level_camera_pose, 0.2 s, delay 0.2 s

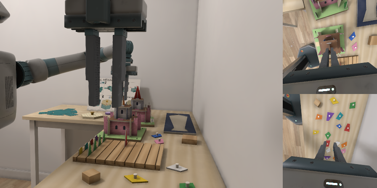R -61 51 371, 0 100 0, 98 0 -21, 30. L -88 142 1107, 0 100 0, 99 0 -16, 8. Base. Camera 340, 0 11 99, 100 -3 0
R485513343500600500598500479030 L478536527500600500599500484008 B500500500

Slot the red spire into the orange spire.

L478525527500600500599500484009
